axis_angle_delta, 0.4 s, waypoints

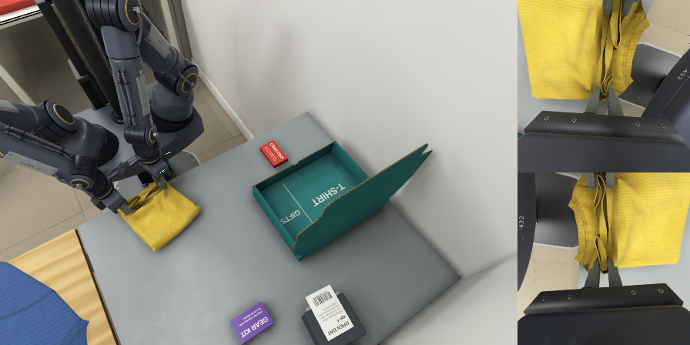R 304 -133 45, 9 13 -99, 96 24 12, 14. L 279 -4 44, 15 -7 -99, -96 -24 -13, 14. Base. Camera 887 -8 985, -43 27 -86, 53 85 0

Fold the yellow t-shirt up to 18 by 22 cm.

right position: -0.9 -0.2 0.0; rotation: -0.26 0.97 0.01 3.1; gripper: 2.7
left position: -0.8 -0.2 0.0; rotation: -0.23 0.97 0.01 3.2; gripper: 3.0
base: 0.0 0.0 0.0
